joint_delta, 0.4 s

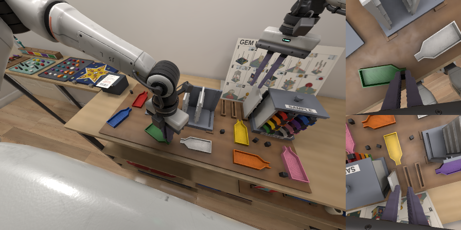R joints 109 17 -103 50 -71 96 -126, 600 -173 994, 0 0 -100, 38 92 0, 17. L joints 117 29 -120 124 -78 64 64, 343 108 858, 0 0 -100, -37 -93 0, 11. Torso joints 299. Base. Camera 142 23 1262, 60 19 -78, 31 -95 0

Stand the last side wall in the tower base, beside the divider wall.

R475515511469470494215500 L500500500500500500500489 B500500500
